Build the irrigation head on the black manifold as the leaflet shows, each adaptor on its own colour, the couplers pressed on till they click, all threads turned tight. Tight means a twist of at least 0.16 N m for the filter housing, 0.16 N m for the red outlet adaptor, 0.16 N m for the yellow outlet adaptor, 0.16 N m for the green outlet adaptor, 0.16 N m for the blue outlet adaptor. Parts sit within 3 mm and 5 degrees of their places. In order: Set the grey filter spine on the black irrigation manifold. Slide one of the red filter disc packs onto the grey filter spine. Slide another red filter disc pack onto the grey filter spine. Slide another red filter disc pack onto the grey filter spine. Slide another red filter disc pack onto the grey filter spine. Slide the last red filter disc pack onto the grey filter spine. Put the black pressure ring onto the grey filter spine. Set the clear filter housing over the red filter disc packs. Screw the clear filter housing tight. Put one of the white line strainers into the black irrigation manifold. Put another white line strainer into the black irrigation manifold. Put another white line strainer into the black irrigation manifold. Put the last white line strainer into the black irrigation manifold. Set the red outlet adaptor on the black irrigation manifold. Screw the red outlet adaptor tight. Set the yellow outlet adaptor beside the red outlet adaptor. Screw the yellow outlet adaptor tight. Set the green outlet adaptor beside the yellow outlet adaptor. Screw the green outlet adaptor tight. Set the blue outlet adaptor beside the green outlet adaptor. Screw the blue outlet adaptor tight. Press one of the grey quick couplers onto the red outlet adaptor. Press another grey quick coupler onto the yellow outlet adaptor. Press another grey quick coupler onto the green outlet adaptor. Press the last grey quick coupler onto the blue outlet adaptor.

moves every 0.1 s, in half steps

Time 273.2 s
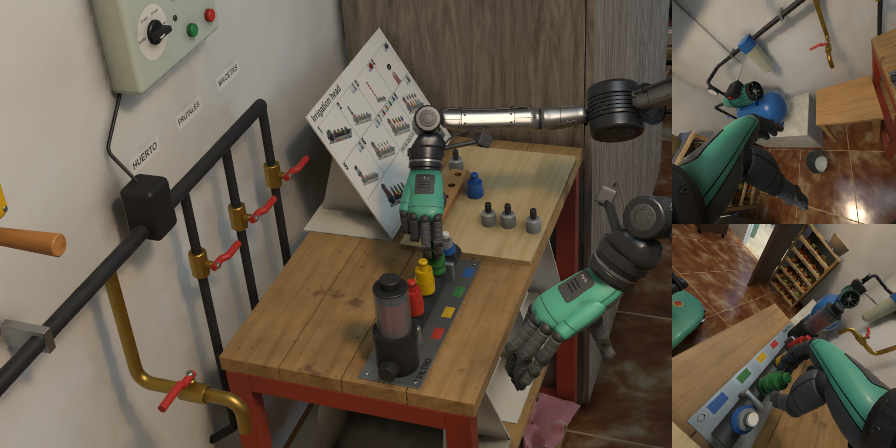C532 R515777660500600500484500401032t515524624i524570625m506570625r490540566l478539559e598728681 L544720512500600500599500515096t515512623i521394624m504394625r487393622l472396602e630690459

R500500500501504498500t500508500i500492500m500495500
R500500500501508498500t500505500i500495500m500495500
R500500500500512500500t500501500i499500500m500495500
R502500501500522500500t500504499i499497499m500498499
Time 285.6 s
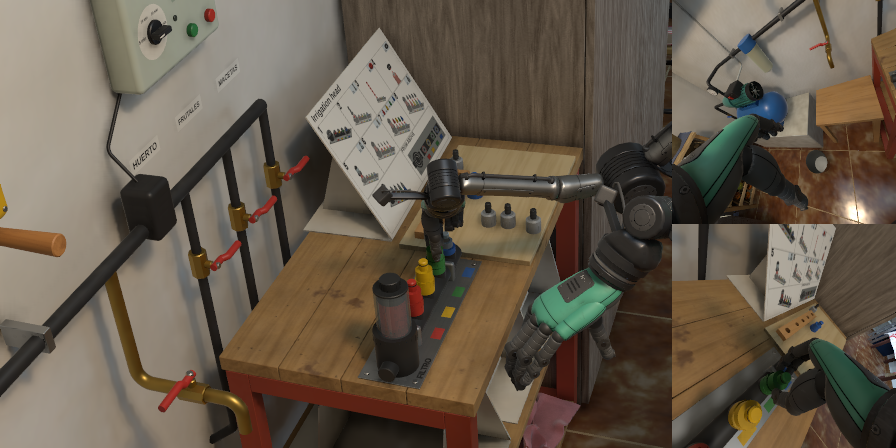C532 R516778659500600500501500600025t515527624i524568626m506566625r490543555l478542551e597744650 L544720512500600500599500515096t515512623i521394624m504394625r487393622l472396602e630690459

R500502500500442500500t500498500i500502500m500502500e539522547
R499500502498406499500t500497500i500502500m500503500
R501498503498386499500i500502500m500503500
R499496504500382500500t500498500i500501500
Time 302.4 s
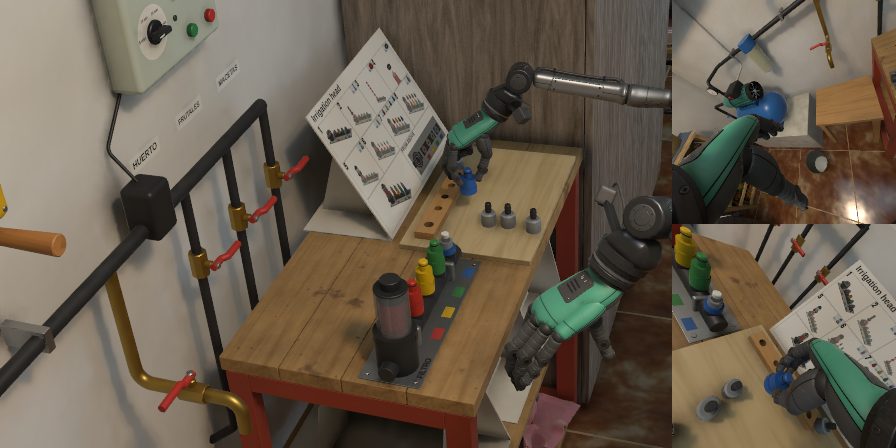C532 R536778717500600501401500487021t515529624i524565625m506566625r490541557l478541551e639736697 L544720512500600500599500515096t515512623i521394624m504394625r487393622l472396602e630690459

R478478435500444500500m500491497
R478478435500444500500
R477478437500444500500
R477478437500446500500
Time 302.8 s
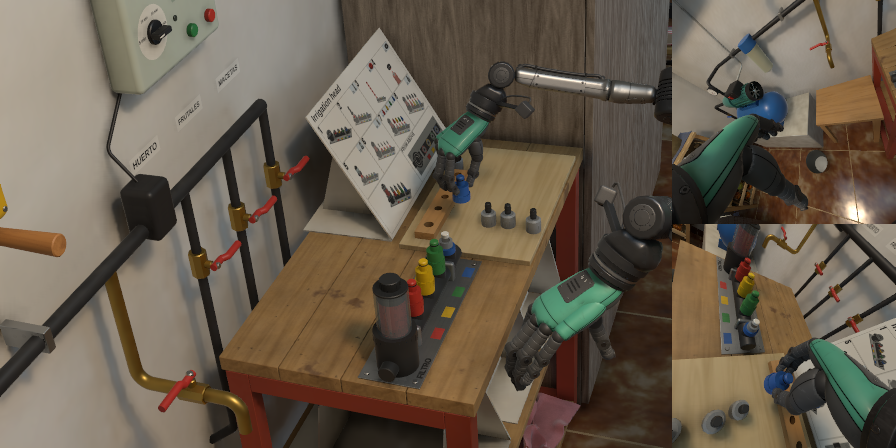C532 R532774703500600501414501449021t514529624i524565625m506566625r490543556l478542551e631733698 L544720512500600500599500515096t515512623i521394624m504394625r487393622l472396602e630690459

R478478435500446500500
R478480435500444500500t502515496i499493499m500493498
R478480435500444500500t502517495i499492498m500492497
R478480435500446500500t502518495m500491497
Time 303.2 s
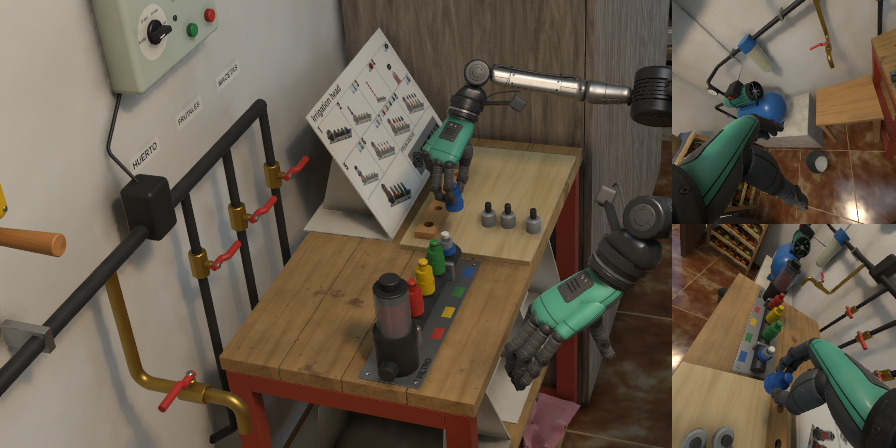C532 R528770692500600501436501423021t515529624i524565625m506566625r490543556l478542551e619731695 L544720512500600500599500515096t515512623i521394624m504394625r487393622l472396602e630690459

R478482435500446500500
R479486438500448500500
R481494445500456500500
R485502457500466500500
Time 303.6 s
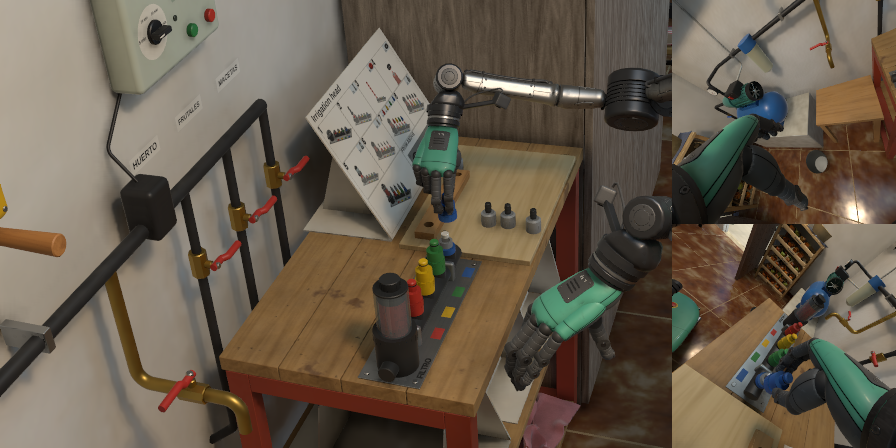C532 R523767678500600500473500404021t515529624i524565625m506566625r490543556l478542551e606728690 L544720512500600500599500515096t515512623i521394624m504394625r487393622l472396602e630690459

R491512476500480500500
R497514490t501511497i499494498m500494498
R500510500
hold
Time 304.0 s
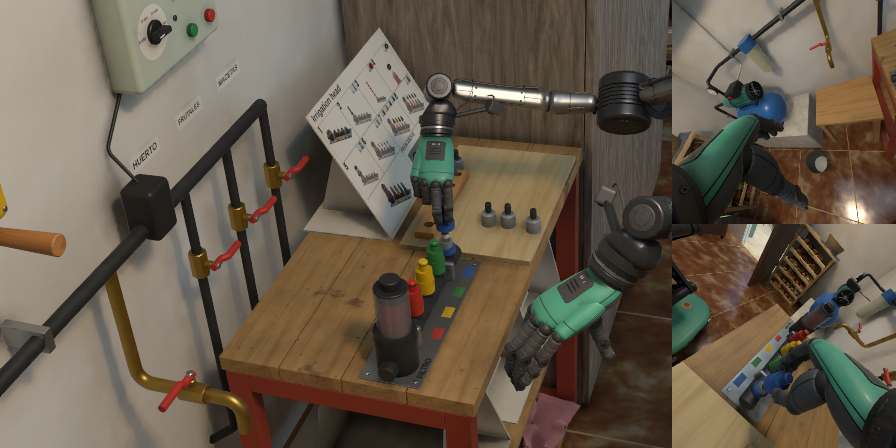C532 R522769674500600500481500402022t515529624i524565625m507566625r490543556l478542551e603728687 L544720512500600500599500515096t515512623i521394624m504394625r487393622l472396602e630690459

hold
hold
R498506499
R498512499
R498516499
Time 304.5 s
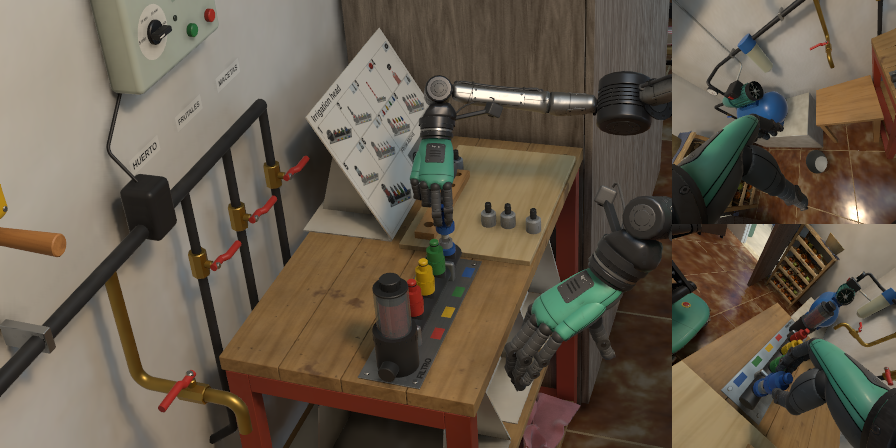C532 R522770674500600500481500402022t515528624i524565625m507566625r490543556l478542551e603728687 L544720512500600500599500515096t515512623i521394624m504394625r487393622l472396602e630690459

R498518499
R500520500
R500522500
R500520500
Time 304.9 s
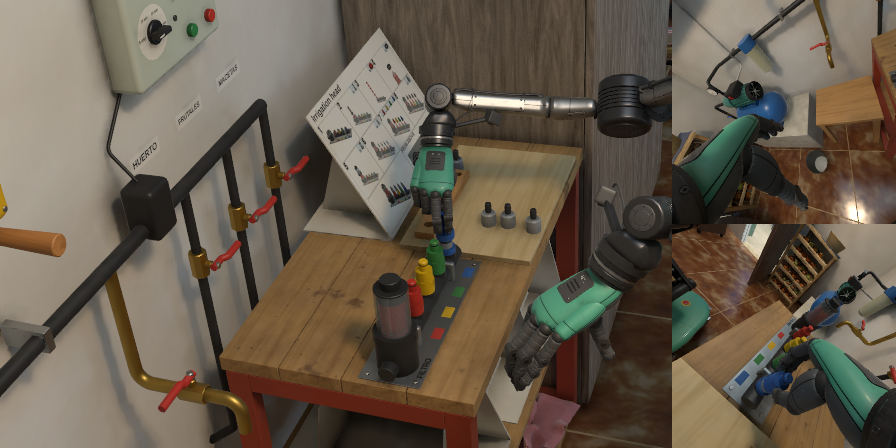C532 R521775674500600500481500402022t515528624i524565625m507566625r490543556l478542551e603729686 L544720512500600500599500515096t515512623i521394624m504394625r487393622l472396602e630690459

R500516500
R500510500
hold
Rt502513496m499493497
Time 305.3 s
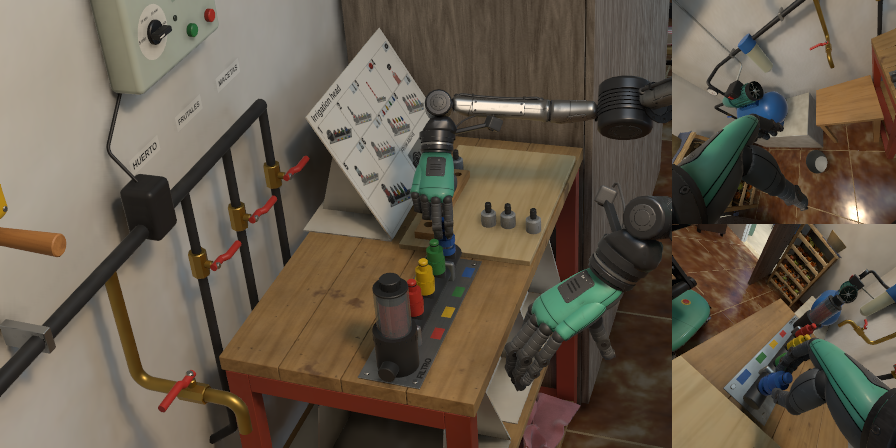C532 R522777674500600500481500402022t515528624i524565625m507566625r490543556l478542551e603730685 L544720512500600500599500515096t515512623i521394624m504394625r487393622l472396602e630690459

Rt502515495i498493498m499492497
R500500500502504501500t502513497i498494499m499494498
R500500500500516500500t501515496i498493498m500493498
R502498501500536500500t501517495i499492498m500492497
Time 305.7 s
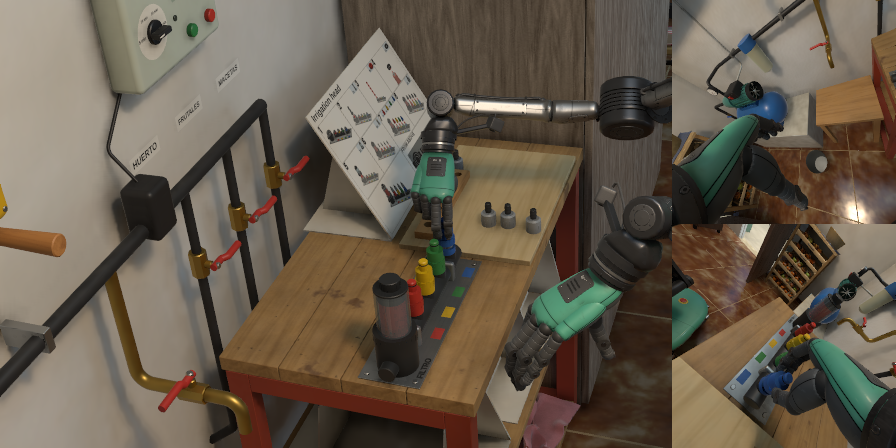C532 R522777674500600500477500403022t515528624i524565625m506565625r490543556l478542551e604730686 L544720512500600500599500515096t515512623i521394624m504394625r487393622l472396602e630690459

R501500503497570501500t502520494i499491497m500491497
R501500503497598501500t501516495i499492498m500492497
R502498501497612501500t501514496i499494498m500493498
R500498500498614499500t501516495i498492498m499492497e573536502
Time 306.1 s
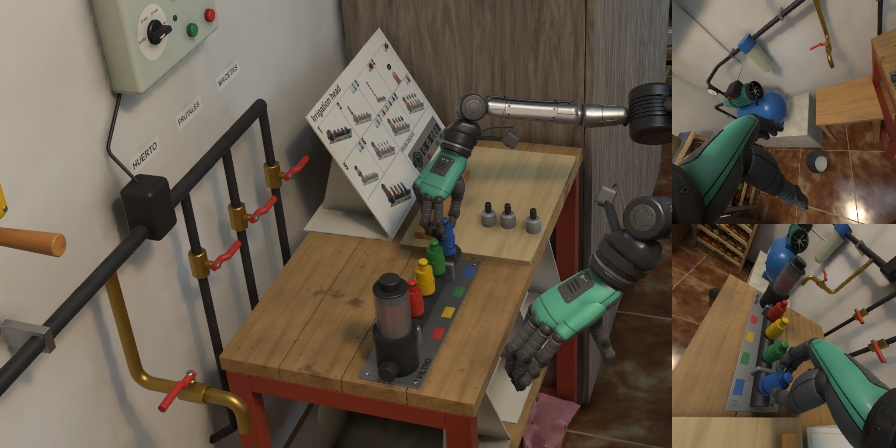C532 R522777674500600501425501434021t515529624i524565625m506566625r490543556l478542551e620737690 L544720512500600500599500515096t515512623i521394624m504394625r487393622l472396602e630690459

R500500500496616501500t502518494i498491497m499490496
R498500499496616501500t502519494i498490497
R497500501497616501500
R497500501498616499500
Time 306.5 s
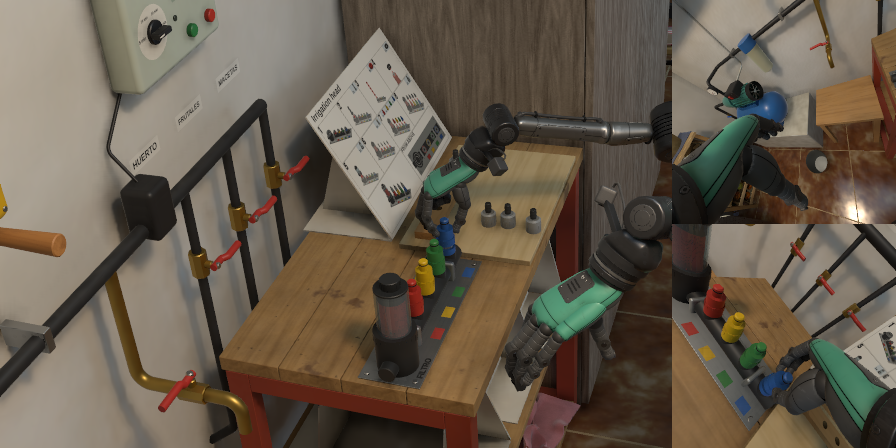C532 R522778674500600500401500510021t515529624i524565625m506565625r490543556l478542551e627745684 L544720512500600500599500515096t515512623i521394624m504394625r487393622l472396602e630690459

R499500504498616499500
R497500503499616497500
R499500504499616497500
R499500504499616497500
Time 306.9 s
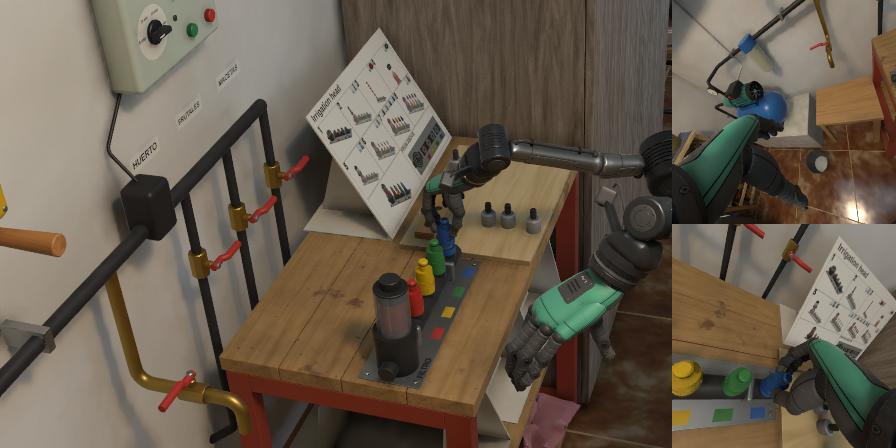C532 R521777674499600499440500580021t516528624i524564625m506564624r490543556l478542551e618752668 L544720512500600500599500515096t515512623i521394624m504394625r487393622l472396602e630690459

R498500506499616497500t500520494i499492498m500493498
R501500504499610497500
R501500503501572498500
hold
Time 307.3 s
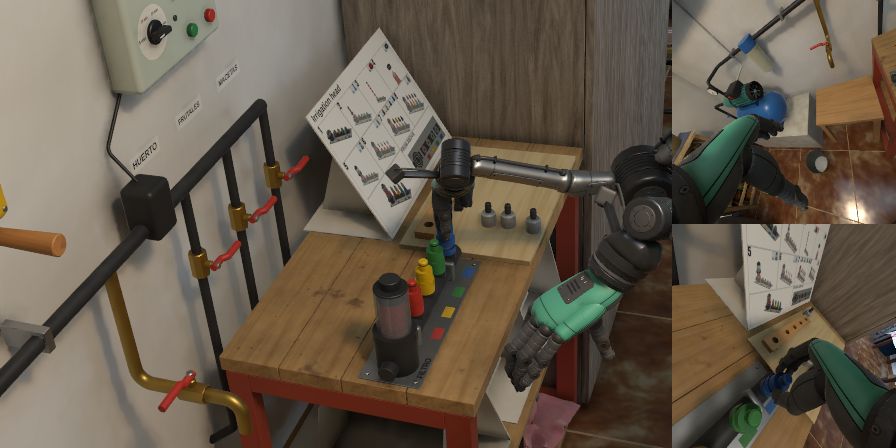C532 R521777674498600500506500600021t514527624i524563625m506564625r490543556l478542551e603748653 L543721512500600500599500515096t515512623i521394624m504394625r487393622l472396602e630690459

Rt503522493i499494498
hold
Rt502516495i499496498m500495498
R502500501499498497500t500506499i500498500m500498500
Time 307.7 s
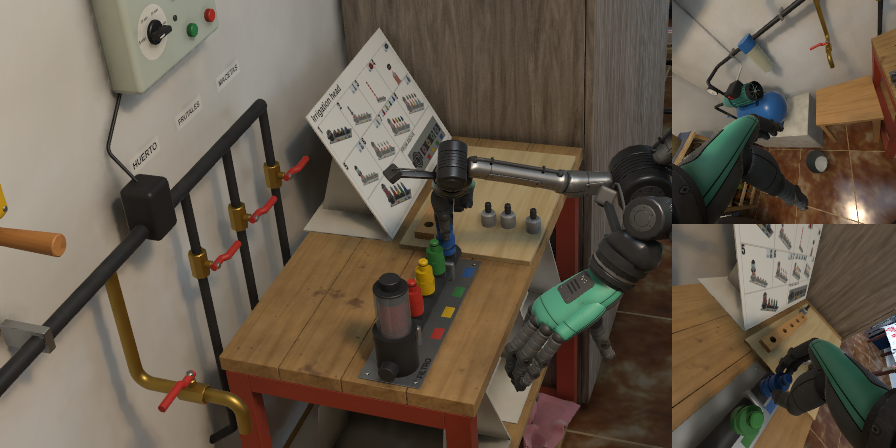C532 R521777674499600501508499600021t514527624i524563625m506564625r490543556l478542551e603748653 L544721512500600500599500515096t515512623i521394624m504394625r487393622l472396602e630690459

R503498497499494497500t500499500i500501500m500501500
R503498497499486497500t500499500i500501500m500501500
R503500497501474498500t500498500i500502500m500502500
R502500501501442498500t499498500i500502500m500502500e542516542
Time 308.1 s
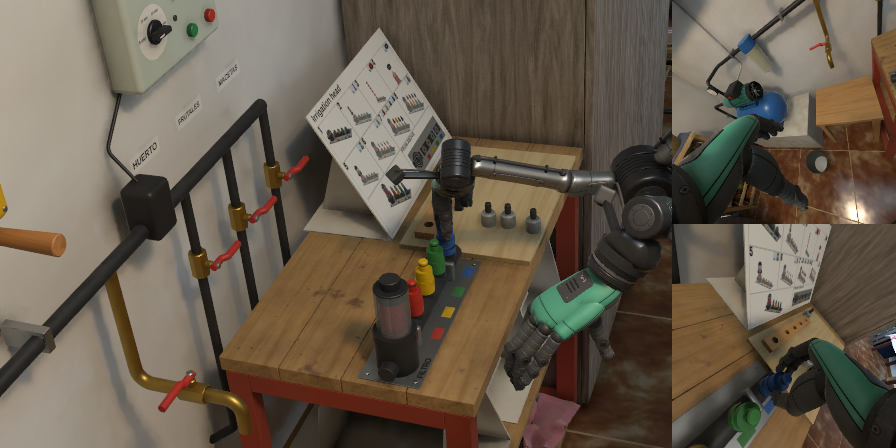C532 R522777674500600500499500600026t514525624i524565625m506566625r490543556l478542551e604749654 L543720512500600500599500515096t515512623i521394624m504394625r487393622l472396602e630690459

R500500500502406501500t499497500i500503500m500503500
R499498502502386501500
R502498501502382501500t500499500i500502500m500502500r500500503l500499503
R500498500502382501500t501500500i500502500r500499504
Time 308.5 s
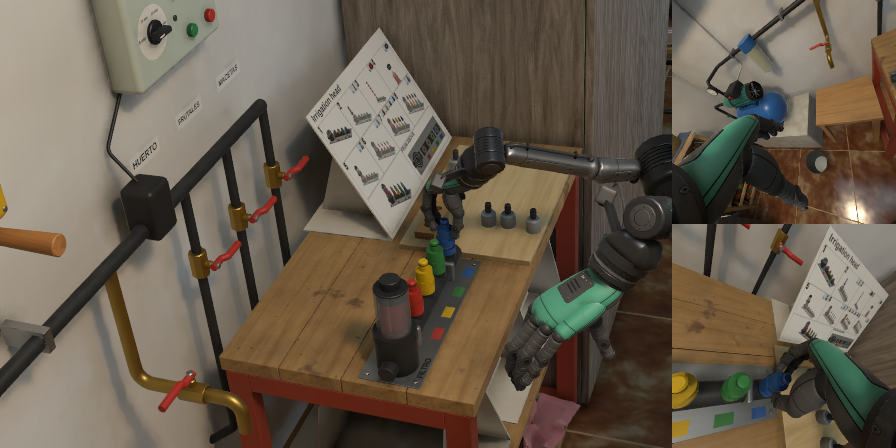C532 R522777674500600501433500574031t513522624i524568625m506569625r490542557l478542551e619752669 L544720512500600500599500515096t515512623i521394624m504394625r487393622l472396602e630690459

R500498500502382501500m500501500r500498507l501498506e556472589
R500498500501380503500l500499503
R499498502499382502500t501501500r500500503l500500503
R499498504499382502500r500500502l500500502
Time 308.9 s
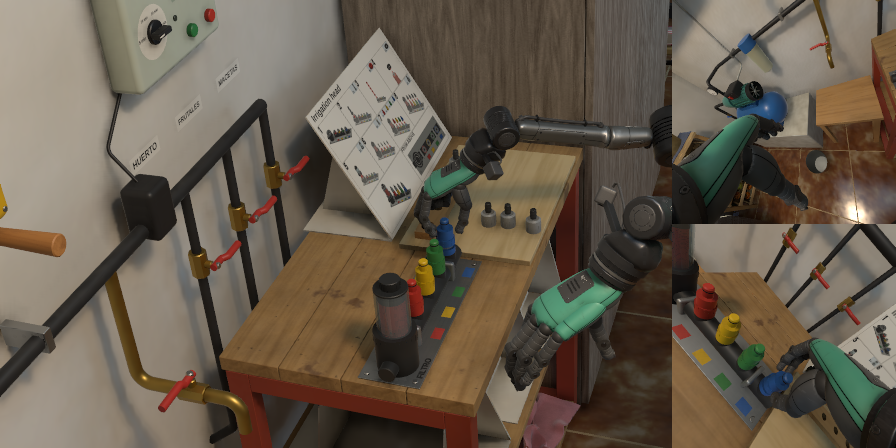C532 R522778674501600501400501499032t514523624i524570625m506570625r490541563l478540556e627744686 L544720512500600500599500515096t515512623i521394624m504394625r487393622l472396602e630690459

R496496505499382502500r500500502e468456538
R497498503499384502500
R497498501500382500500r500500502l501500501
R497496501502382501500
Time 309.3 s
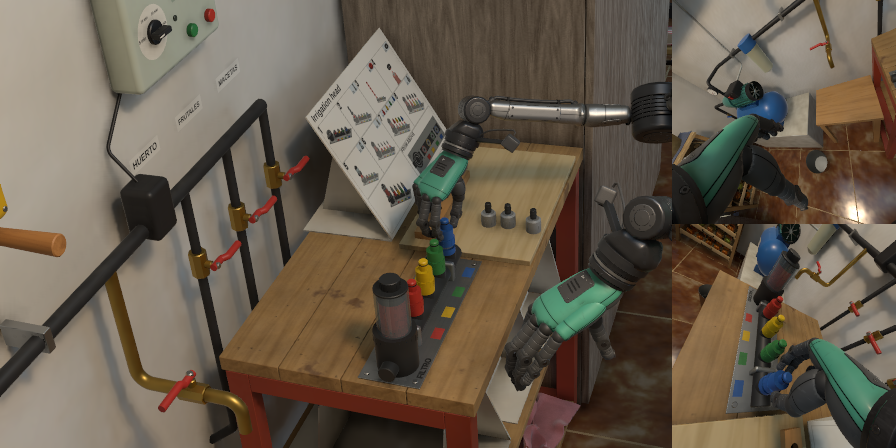C532 R521778675501600501434501425031t515523624i524570625m506570625r490541565l478540558e617736691 L544720512500600500599500515096t515512623i521394624m504394625r487393622l472396602e630690459

R498496499499388502500
R500496500499428502500l500499501
R501496498498470499500
hold
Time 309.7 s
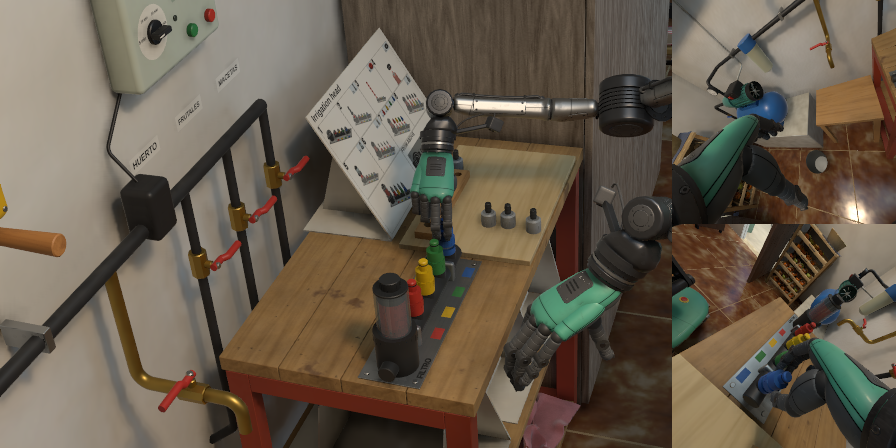C532 R521777675499600500481500402031t515523624i524570625m506570625r490541566l478539559e603729687 L543721512500600500599500515096t515512623i521394624m504394625r487393622l472396602e630690459

hold
R500498500500504500500t500503500i499498500m500498500
R499498497500508500500t500505500i499492500m500492500
R501500498500514500500t500505500i500493500m500496500
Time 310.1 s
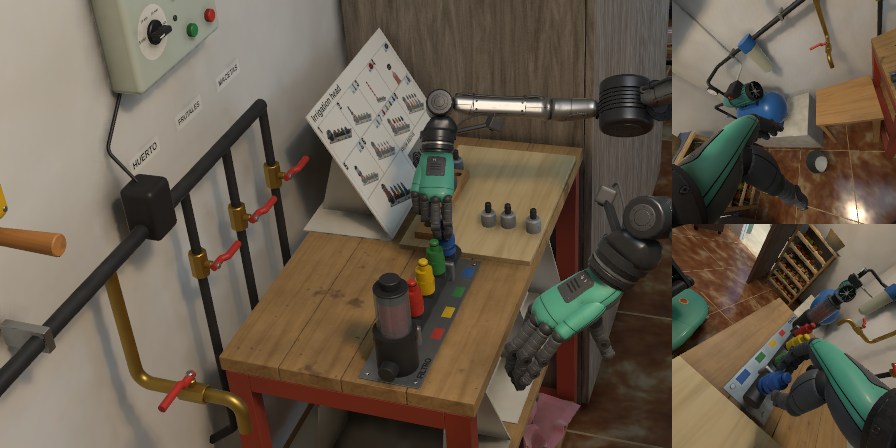C532 R521777674500600500479500402027t515526624i524568625m506567625r490541566l478539559e604729687 L544720512500600500599500515096t515512623i521394624m504394625r487393622l472396602e630690459

R501500498500524500500t500505500i500501500m500495500
R501500503500558500500t501505499i500498499m500499499
R501500503498594499500t502513496i499494498m500495498r500500498l501500498
R502500501496612501500t503519494i499490497m500492496r500500497e593538520
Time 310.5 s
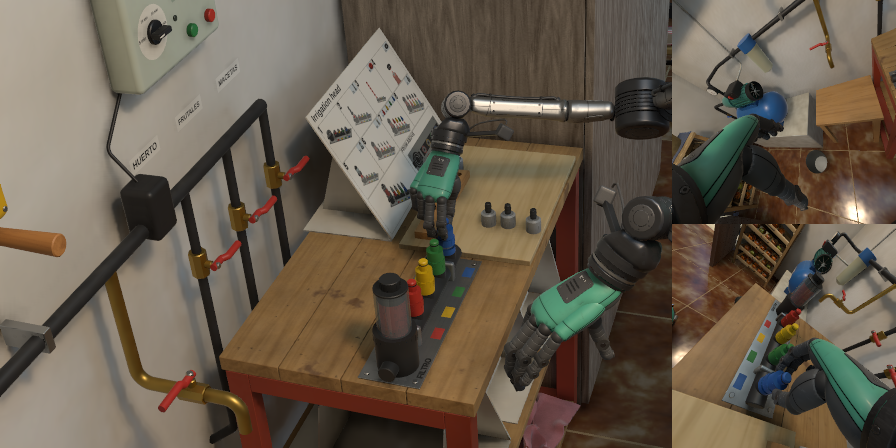C532 R521777674500600501452501412024t514527625i524567625m506565625r490541566l478539559e614734690 L543721512500600500599500515096t515512623i521394624m504394625r487393622l472396602e630690459

R503498499496616501500t503520493i498488497m500490496l501501497
R501496496497618501500t504519494r500500497
R501496496497618501500r500500497l501501498e539540473
R501496496497618501500l500500498
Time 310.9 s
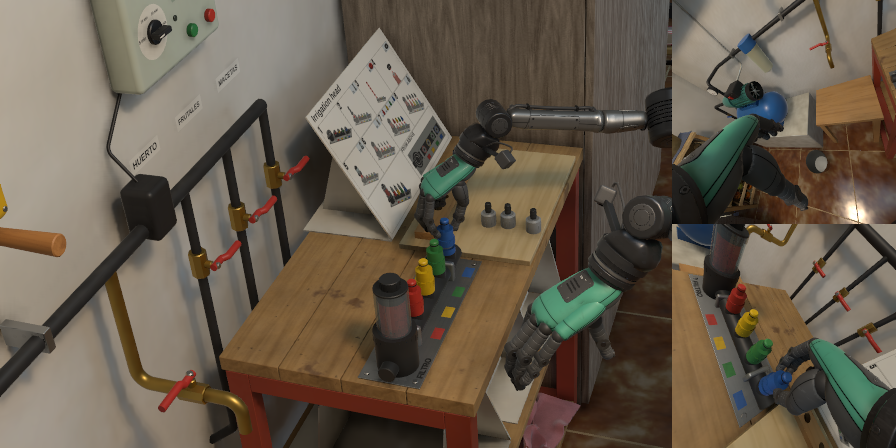C532 R522778674501600500401501486020t513529624i524565625m506564624r490541562l479540556e627741689 L544720512500600500599500515096t515512623i521394624m504394625r487393622l472396602e630690459

R501498496497618501500t505519494r500500497l500500498
R499498496498618499500
R499498497498618499500t505519494r500501497l500501498
R499498497501620498500
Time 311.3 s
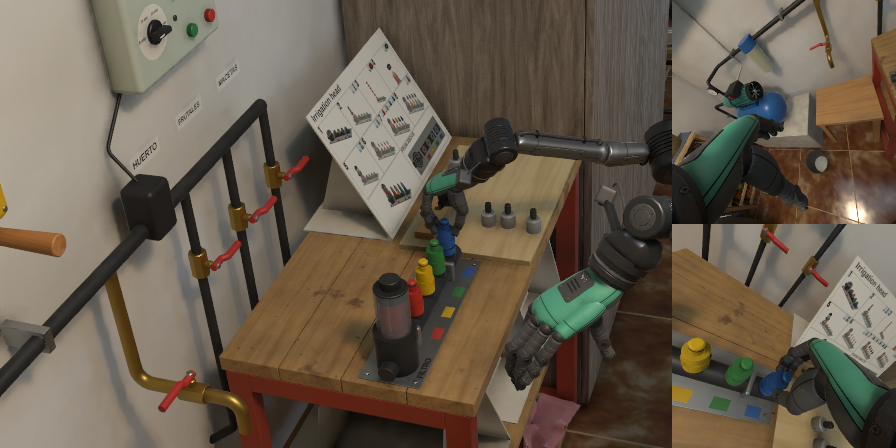C532 R522778674500600499417500556020t513529624i524565625m506564624r490540560l479540554e622750675 L544720512500600500599500515096t515512623i521394624m504394625r487393622l472396602e630690459

R499498497501620498500
R497498497499618497500t505520494r500501498l500501498
R497498497499610497500
R499498497501572498500
